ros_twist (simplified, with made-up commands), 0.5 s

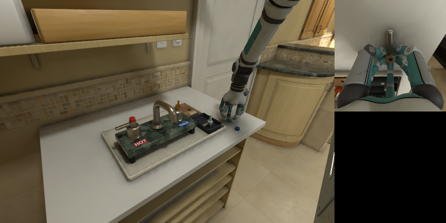R 483 -370 19, 1 9 -100, -44 89 8, 25, tips 0 -22 147, 23 -7 147, 11 16 147, -11 16 147, -17 -6 148. Base. Camera 205 346 469, 61 -61 -51, -71 -71 0

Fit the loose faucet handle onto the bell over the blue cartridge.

twist: {linear: {x: 0.000, y: 0.000, z: 0.000}, angular: {x: 0.00, y: 0.00, z: 0.00}}
gripper: {position: 0.004}
thumb: {thumb_x: 0.000, thumb_y: 0.031, thumb_z: -0.015}
index: {index_x: -0.040, index_y: 0.015, index_z: -0.021}
middle: {middle_x: -0.023, middle_y: -0.032, middle_z: -0.023}
ring: {ring_x: 0.021, ring_y: -0.029, ring_z: -0.023}
little: {little_x: 0.034, little_y: 0.011, little_z: -0.025}
cmd_vel: {linear: {x: 0.000, y: 0.000}, angular: {z: 0.000}}
